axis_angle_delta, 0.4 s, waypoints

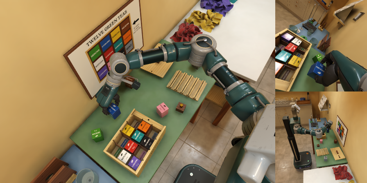R 577 -12 160, 1 1 -100, 13 99 1, 25, tips 15 18 124, 15 72 126, 6 45 63, -10 42 56, -22 41 51. Base. Camera 220 189 887, 36 -39 -85, -82 -57 -9

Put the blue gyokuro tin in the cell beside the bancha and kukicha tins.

position: -4.3 3.4 -0.1; rotation: 0.01 0.01 1.00 45.3; gripper: 1.0; thumb: 0.0 1.2 -0.2; index: 0.1 -1.2 -0.2; middle: 0.0 0.0 0.0; ring: 0.0 0.0 0.0; little: 0.0 0.0 0.0
base: 0.0 0.0 0.0
